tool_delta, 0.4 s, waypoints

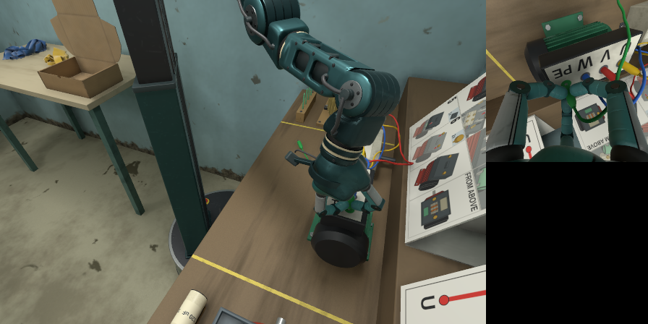R 189 427 356, 38 92 13, 85 -40 34, 8, tips 0 -9 132, 12 7 135, -12 7 135. Base. Camera 1355, -3 65 76, 100 5 0

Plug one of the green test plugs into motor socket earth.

R503499508500501500492t500506496i485492488m514492489 B500500500
